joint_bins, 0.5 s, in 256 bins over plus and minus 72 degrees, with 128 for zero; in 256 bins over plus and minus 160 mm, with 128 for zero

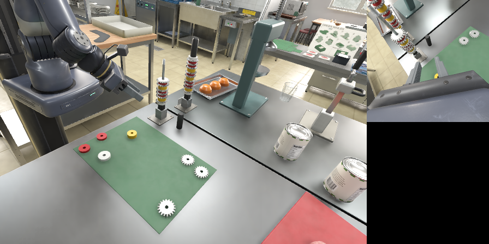R joints 17 24 111 64 47 64, 481 28 171, 43 56 -71, 79 -61 0, 37. Torso joints 495. Base. Camera 859 -420 512, -32 73 -61, 87 48 11

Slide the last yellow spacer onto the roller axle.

136 158 131 154 122 82 99 128 128 128 128
